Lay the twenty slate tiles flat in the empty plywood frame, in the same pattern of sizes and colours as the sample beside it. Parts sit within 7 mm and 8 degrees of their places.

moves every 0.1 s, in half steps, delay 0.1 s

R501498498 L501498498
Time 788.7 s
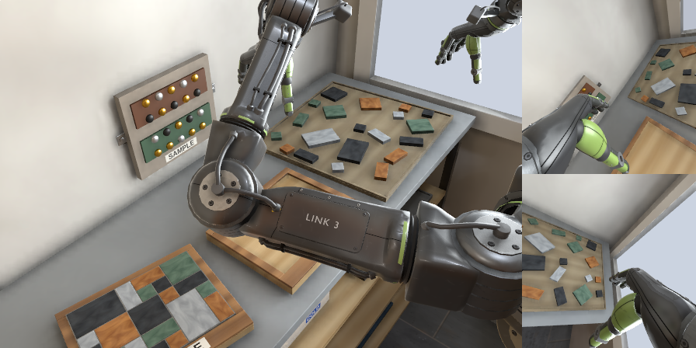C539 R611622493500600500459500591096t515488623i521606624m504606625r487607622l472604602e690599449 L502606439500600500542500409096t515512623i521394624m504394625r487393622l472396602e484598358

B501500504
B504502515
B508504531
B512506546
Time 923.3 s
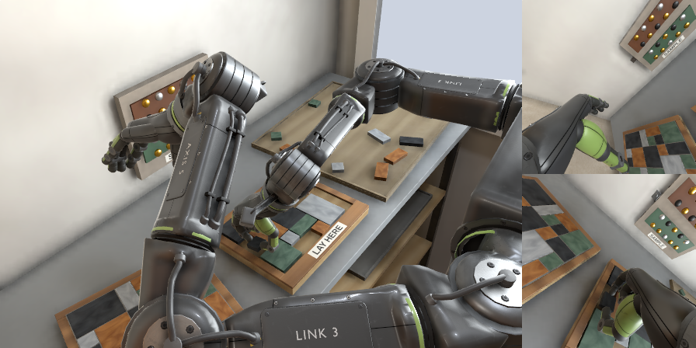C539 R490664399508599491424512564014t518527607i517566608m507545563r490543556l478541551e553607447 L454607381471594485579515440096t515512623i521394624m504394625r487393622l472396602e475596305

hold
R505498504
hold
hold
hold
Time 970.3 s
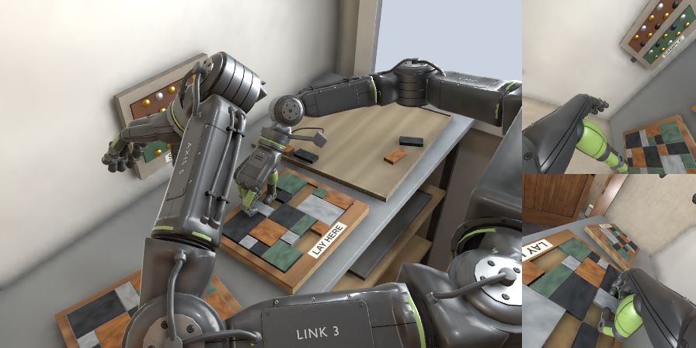C539 R490667428493599490436488424014t517526607i517565608m507545563r490543556l478542551e579619470 L454607381471594485579515440096t515512623i521394624m504394625r487393622l472396602e476596305

hold
Rt500504498i501496498
Rt501500500i500499500
R503496500t500498500i500502500
R503494500t499495500i499504500
R502486501t499496500i499505500m500500501
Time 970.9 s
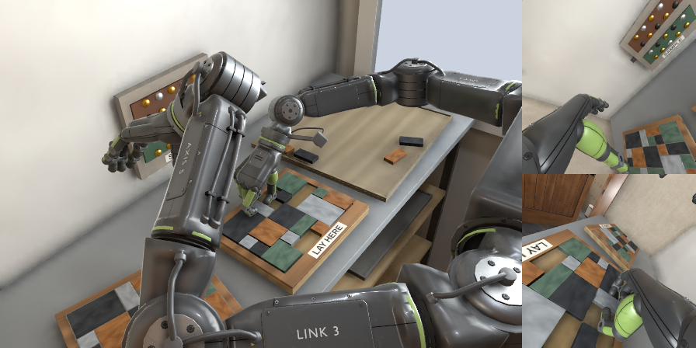C539 R490667428493599490436488424015t517525607i517566608m507545563r490543556l478542551e579619470 L454607381471594485579515440096t515512623i521394624m504394625r487393622l472396602e476596305

R505476504t500499500i500503500m500499505r500498503l500500503
R513474519m500498507r500498507l501498505
R524476537501500498500i500500499m500498508r500499505l501497505
R535482559m500500506r500500503l501498504e534486522
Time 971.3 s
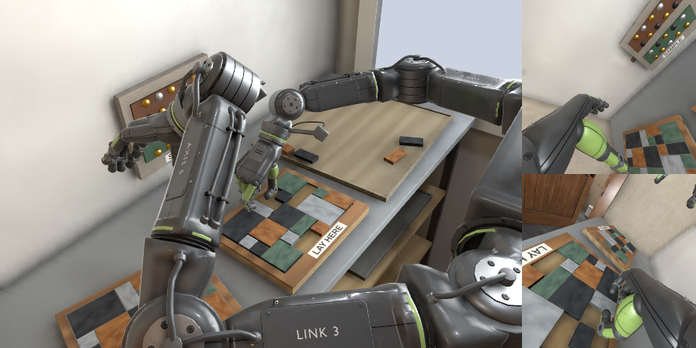C539 R492663430493599490436488424019t517523607i517570608m507543568r490541560l479541554e581617472 L454607381471594485579515440096t515512623i521394624m504394625r487393622l472396602e476596305

R545488575503500500500m500501504r500500502l500500503
R552496586504500498500t500500499m500501503l500500502
R552498591r500500502l500500502
R552498594503500497500r500500502
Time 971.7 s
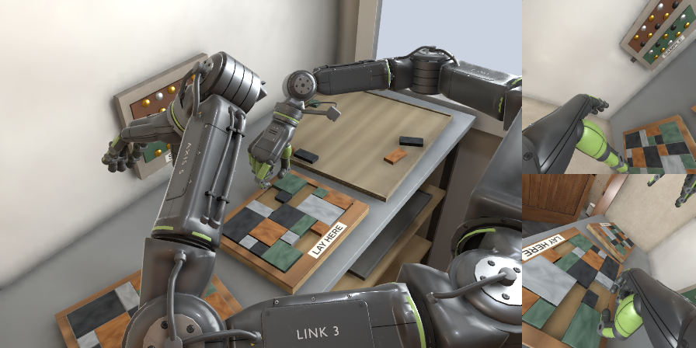C539 R501661447494600493436491424018t517524607i517570608m507544574r490541563l479540558e592616478 L454607381471594485579515440096t515512623i521394624m504394625r487393622l472396602e476596305

R554498593504500498500e547490518
R553500590504500498500r500500502l500500501
R550504587504500498500r500499501
R545514575503500497500
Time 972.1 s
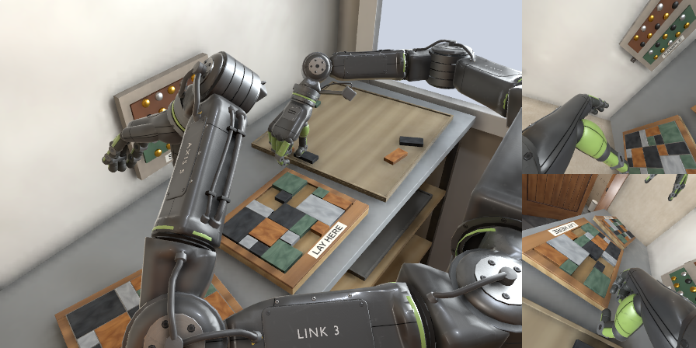C539 R513661467495600495436493423018t517523606i517570608m507544574r490541565l479539559e602615481 L454607381471594485579515440096t515512623i521394624m504394625r487393622l472396602e476596305

R535522562503500497500
R521528538
R512528517
R506518505
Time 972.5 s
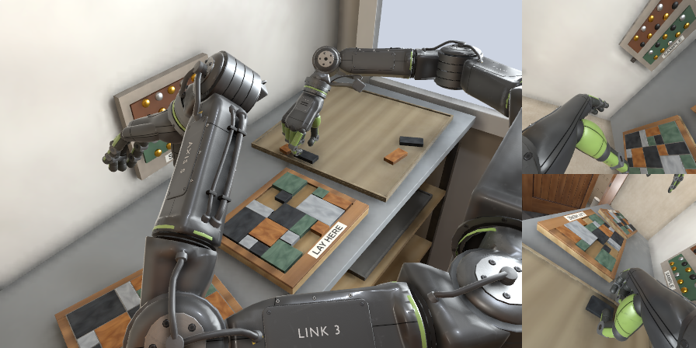C539 R520667478497600496436495423018t517523606i517570608m507544574r490540566l478539560e605617481 L454607381471594485579515440096t515512623i521394624m504394625r487393622l472396602e476596305

hold
hold
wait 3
R500498497
hold
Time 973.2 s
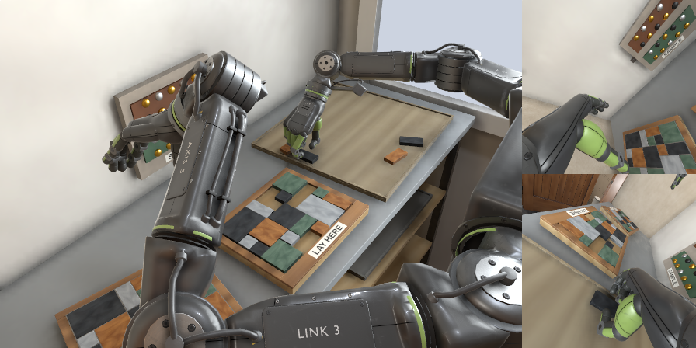C539 R520669479497600496436495423018t517523606i517570608m507544574r490540566l478539560e605618481 L454607381471594485579515440096t515512623i521394624m504394625r487393622l472396602e476596305

hold
hold
R503504500503500500500
R504512498
R504514498
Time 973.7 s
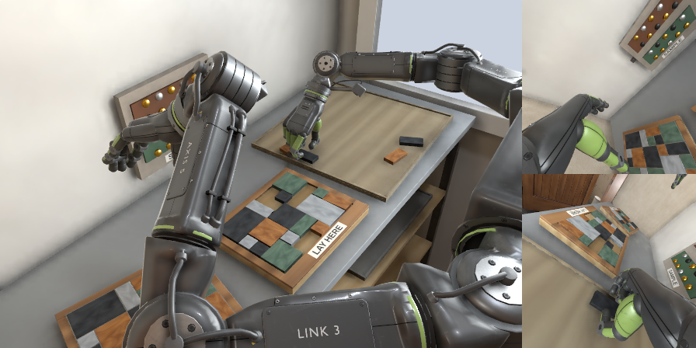C539 R520669478497600497436496423018t517523606i517570608m507544574r490540566l478539560e605618481 L454607381471594485579515440096t515512623i521394624m504394625r487393622l472396602e476596305

R503512500
hold
hold
hold
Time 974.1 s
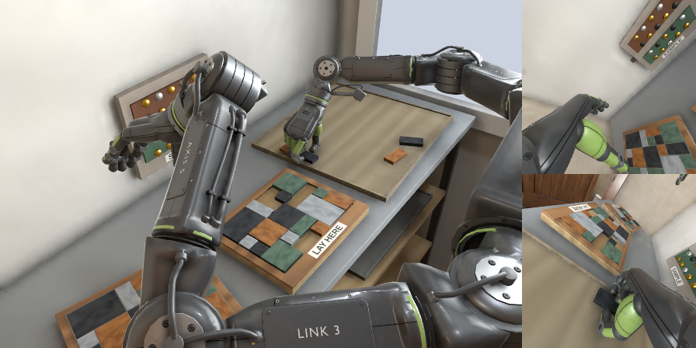C539 R520672479497600497436496423018t517523606i517570607m507544574r490540566l478539560e605619481 L454607381471594485579515440096t515512623i521394624m504394625r487393622l472396602e476596305

R500498497t500505500i500495500
R500498497499500502500
hold
Rt500498500i500499500
Rt500501499i500497498m500500499r500500499l500500499
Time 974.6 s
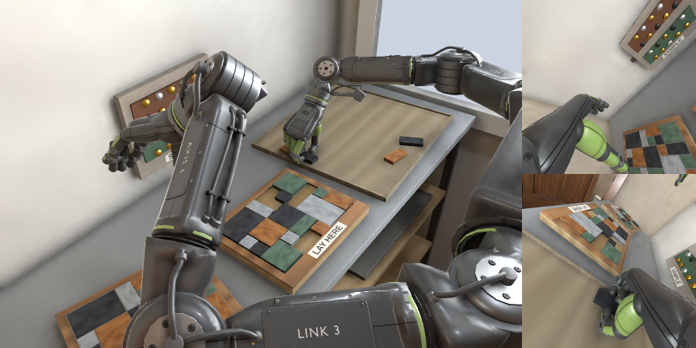C539 R520672478497600497436495423014t517526606i517567608m507544574r490540566l478539560e605619481 L454607381471594485579515440096t515512623i521394624m504394625r487393622l472396602e476596305

Rt500504498i501494497m500500497r500500497l501500497
Rt500507498i501493497
Rm500500497r500500497
R501488498t501508498i501492498m500500497r500500497l501500498e496488502
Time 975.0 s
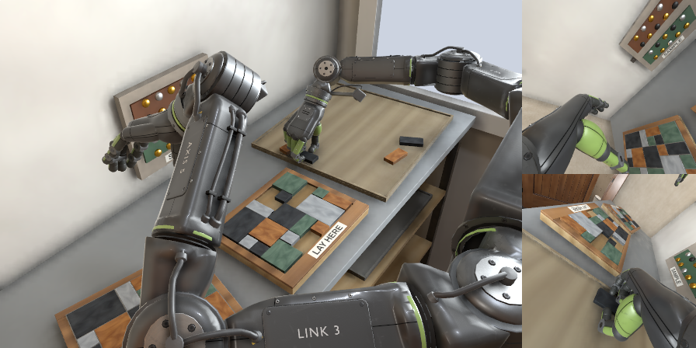C539 R520672478497600497436495423013t517526606i517566607m507544571r490540563l479539557e605619481 L454607381471594485579515440096t515512623i521394624m504394625r487393622l472396602e476596305

R503476497500502500500m500500497l500500498
R500462490500512500500t501508497m500500497r500500497l500500498
R500458477500524500500m500500497r500500497l500500498
R499462460499532502500
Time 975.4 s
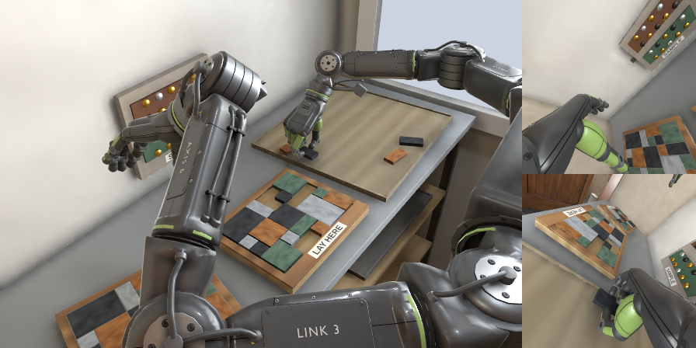C539 R520665476497600497429496429013t517527607i517566608m507544567r491540559l479539554e608615482 L454607381471594485579515440096t515512623i521394624m504394625r487393622l472396602e475596305

R499472445499536502500i502492496m500500497r500501498l500501498
R499482438499538502500
R498490436497538503500m500500497l500501498
R497494433497538503500m500501498r499501499
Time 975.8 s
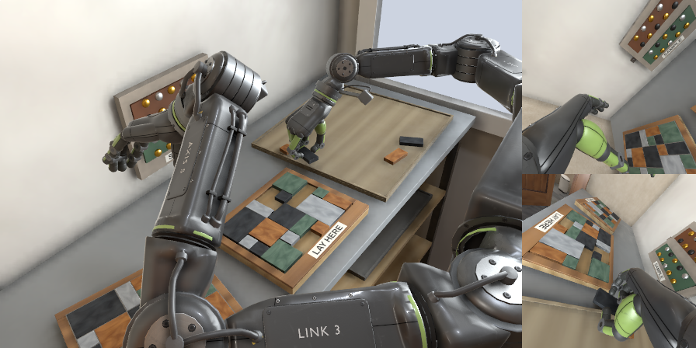C539 R519662464494600498413494451013t517527607i518566608m507544564r491541558l479540552e615613483 L454607381471594485579515440096t515512623i521394624m504394625r487393622l472396602e476596305

R497496433499538502500
R499498435499538502500
R497498433497538503500r500501499l500501499e487494500
R499498432497538503500e474500497
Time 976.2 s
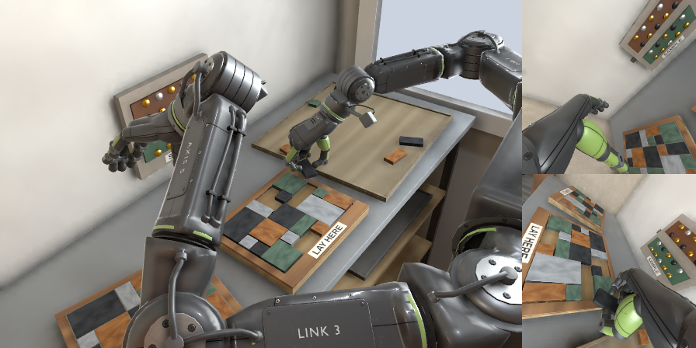C539 R518662450492600498403492477014t517527607i518566608m507545563r490541557l478541551e615611483 L454607381471594485579515440096t515512623i521394624m504394625r487393622l472396602e475596305

R499498432499540502500e461508494
R497498433499540502500r500502499
R496496435499538502500
R496498435499538502500
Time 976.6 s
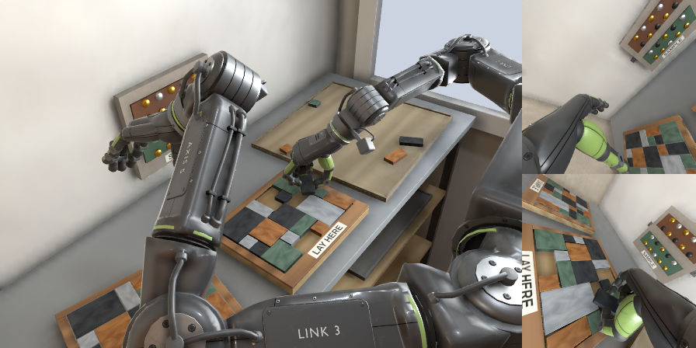C539 R517662436491600500401491505014t517527607i518566608m507545563r490543556l478542551e605614482 L454607381471594485579515440096t515512623i521394624m504394625r487393622l472396602e475596305

R496498435500540503500
R497498433500540503500
R497496433500538503500
R497498433500538503500e405518449
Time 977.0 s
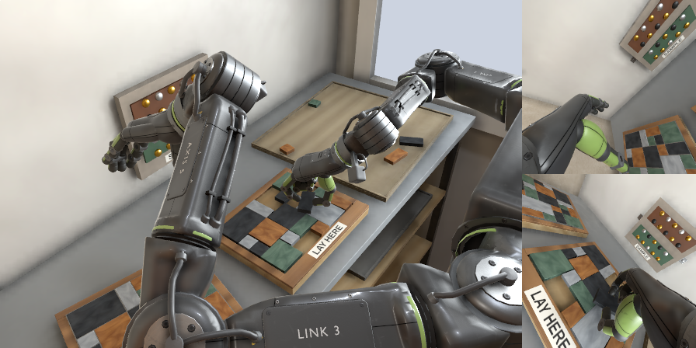C539 R515661422489599503406489534014t517527607i518566608m507545563r490543556l478542551e588619475 L454607381471594485579515440096t515512623i521394624m504394625r487393622l472396602e475596305

R499500435502538501500e404516440
R499502438502538501500e409518431
R499506440502536501500e417510428
R501510452502528501500e434494439
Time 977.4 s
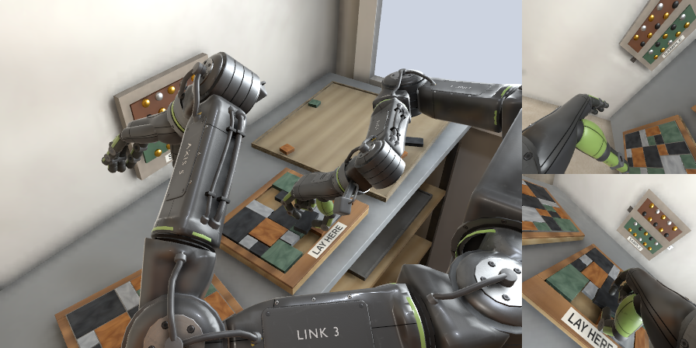C539 R514662408489599506420487558014t517527607i518566608m507545563r490543556l478542551e568623461 L454607381471594485579515440096t515512623i521394624m504394625r487393622l472396602e475596305

R501512467502516501500e457486460
R501508486500508500500e480490481
R503502497
hold
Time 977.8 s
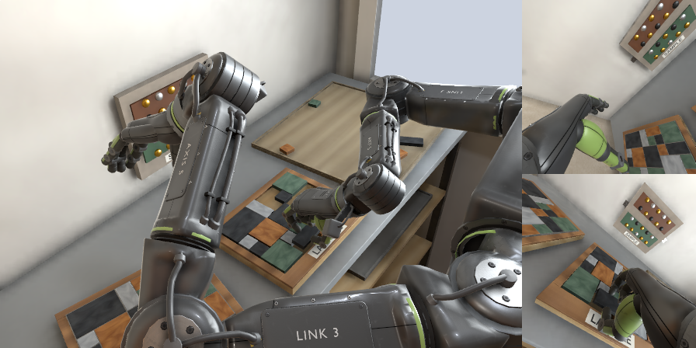C539 R514665404489599507425487565014t517527607i518566608m507545563r490543556l478542551e562621456 L454607381471594485579515440096t515512623i521394624m504394625r487393622l472396602e475596305

hold
hold
hold
R502498501
R503498503
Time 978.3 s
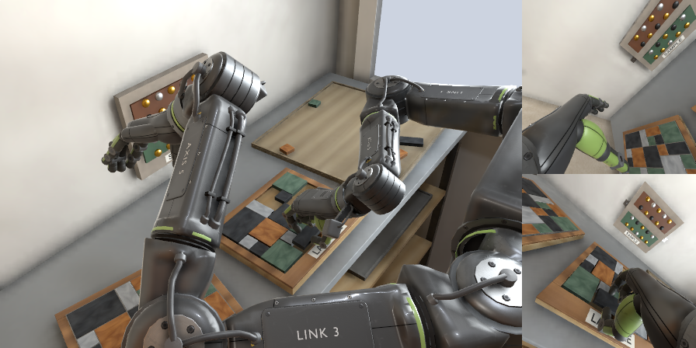C539 R514665403489599507424487564014t517527607i518566608m507545563r490543556l478542551e562621456 L454607381471594485579515440096t515512623i521394624m504394625r487393622l472396602e475596305

hold
hold
hold
R503502500499502502500
R503506500
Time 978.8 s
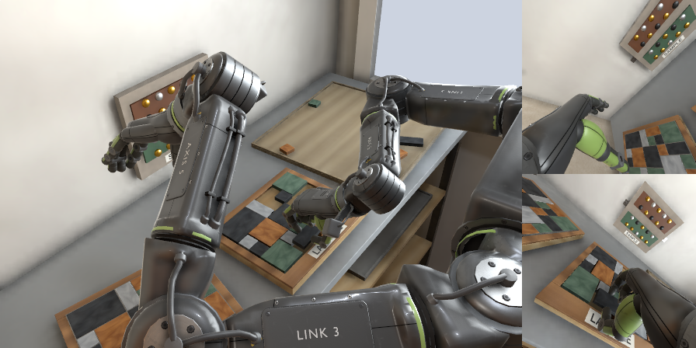C539 R514665404489599507425487565014t517527607i518566608m507545563r490543556l478542551e562621456 L454607381471594485579515440096t515512623i521394624m504394625r487393622l472396602e475596305

R503508500
R502508501
R502508501
R500504503
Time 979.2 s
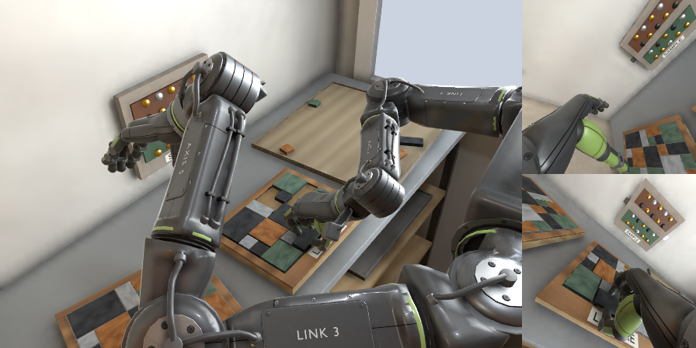C539 R514667404489599507425487565014t517527607i518566608m507545563r490543556l478542551e563622456 L454607381471594485579515440096t515512623i521394624m504394625r487393622l472396602e475596305

R502502501
hold
R503498500
hold
Rt501506497i500494498
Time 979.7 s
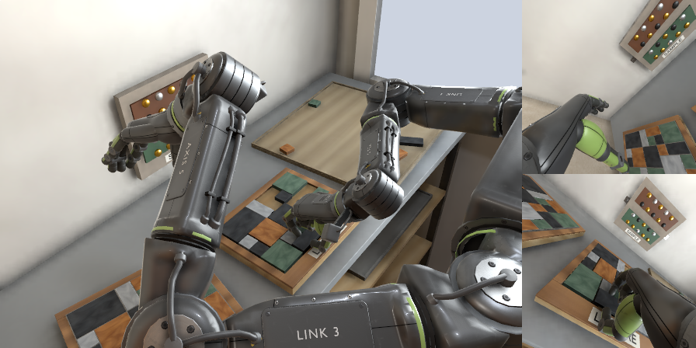C539 R513668404489599507425487565014t518527607i518566608m507545563r490543556l478542551e563623456 L454607381471594485579515440096t515512623i521394624m504394625r487393622l472396602e475596305

Rt500502499i500498499
R503496500t500499500i500501500
Rt499496501i500503500
R502494501i500504500
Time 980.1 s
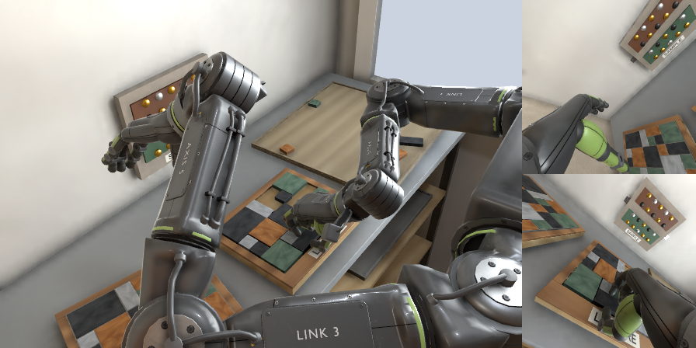C539 R514667404489599507425487565015t518526607i518567608m507545563r490543556l478542551e563623456 L454607381471594485579515440096t515512623i521394624m504394625r487393622l472396602e475596305

R503486503t499498500m500499504r500498504l500499503e497486500
R503476505t500500499m500498507e496470505
R505474522m500498508r500498507l501498506e506458518
R507478545i499500499m499500506r500500504l500499503e527460540
